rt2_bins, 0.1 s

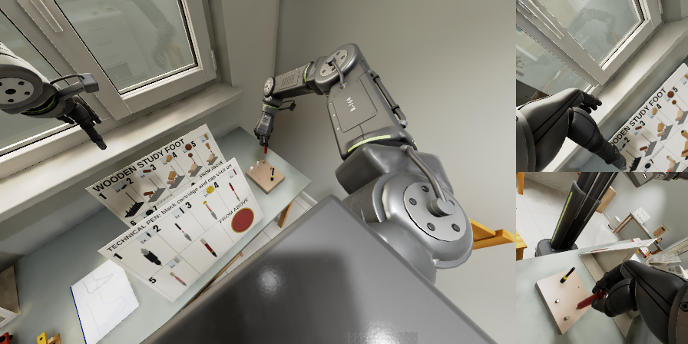R 500 -367 195, 1 -1 -100, -48 87 -1, 5, tips 12 29 104, 21 47 106, 5 46 105, -8 35 47, -18 35 43. L 564 76 442, 0 0 -100, -100 0 0, 81, tips 13 10 103, 18 -89 104, 3 -90 105, -11 -90 102, -24 -88 86. Base. Head -36 55. Camera 114 -43 711, 46 -34 -82, -59 -81 0

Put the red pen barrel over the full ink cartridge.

0 114 132 128 128 127 138 255 128 128 128 128 128 128 128 128 128 128 128 128 128 128 128 128 128 128 128 128 128 0 128 128 128 128 128 128 128 128 128 128 128 128 128 128 128 128 128 128 128 128
